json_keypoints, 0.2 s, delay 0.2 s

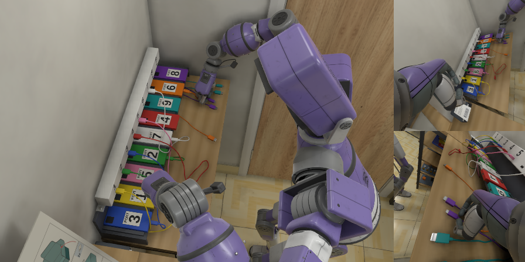R 391 -424 858, -2 -6 -100, 38 92 -7, 1, tips 18 35 106, 18 59 108, 7 44 74, -10 40 66. L 391 236 1263, 0 0 -100, -71 70 0, 5, tips 17 -32 106, 18 -62 108, 6 -43 74, -10 -41 66. Base. Camera 256 595 2078, 10 -57 -82, -98 -17 0
{"right": {"points": [393.7, -416.1, 977.3, 387.1, -433.5, 858.3, 395.0, -414.1, 856.9], "thumb": [17.7, 35.2, 106.5], "index": [18.4, 58.6, 107.9], "middle": [6.7, 43.8, 73.9], "ring": [-9.9, 40.1, 65.7]}, "left": {"points": [391.0, 236.8, 1383.0, 381.8, 245.2, 1263.0, 399.6, 227.6, 1263.0], "thumb": [17.3, -32.4, 105.9], "index": [17.9, -61.6, 108.0], "middle": [6.3, -43.2, 73.8], "ring": [-10.1, -40.5, 66.3]}, "base": [0.0, 0.0, 0.000]}

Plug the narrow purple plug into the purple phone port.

{"right": {"points": [394.0, -418.7, 975.4, 387.2, -435.8, 856.4, 394.8, -417.3, 855.0], "thumb": [17.7, 37.9, 106.4], "index": [18.9, 51.3, 108.0], "middle": [6.6, 43.7, 73.3], "ring": [-9.9, 40.2, 65.7]}, "left": {"points": [391.7, 233.6, 1383.3, 382.4, 242.2, 1263.3, 400.2, 224.6, 1263.3], "thumb": [17.8, -32.3, 106.7], "index": [17.4, -61.4, 107.5], "middle": [6.2, -43.3, 74.1], "ring": [-10.1, -40.5, 66.4]}, "base": [0.0, 0.3, 0.000]}
